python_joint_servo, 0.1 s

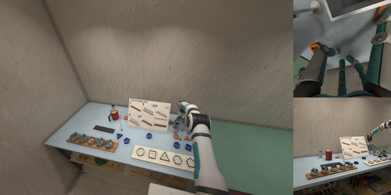R joints -1 70 51 -18 51 8, 810 -51 877, 15 -24 -96, 99 7 13, 25, tips 0 -21 146, 114 -37 128, 12 16 146, -12 16 146, -113 -36 129. Torso joints 748. Base. Camera 30 204 1709, 79 16 -59, 19 -98 0
arm.servo_j([-0.010, 1.223, 0.896, -0.310, 0.893, 0.137])
arm.gripper.move(0.025)
arm.move_thumb(0.000, -0.021, 0.146)
arm.move_index(0.114, -0.037, 0.128)
arm.move_middle(0.012, 0.016, 0.146)
arm.move_ring(-0.012, 0.016, 0.146)
arm.move_little(-0.113, -0.036, 0.129)
torso.move(0.748)
base.move(0.000, 0.000, 0.000)

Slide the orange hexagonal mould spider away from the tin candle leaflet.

arm.servo_j([0.008, 1.255, 0.835, -0.303, 0.915, 0.110])
arm.move_index(0.115, -0.037, 0.127)
arm.move_middle(0.012, 0.017, 0.147)
arm.move_ring(-0.011, 0.016, 0.146)
arm.move_little(-0.113, -0.037, 0.129)
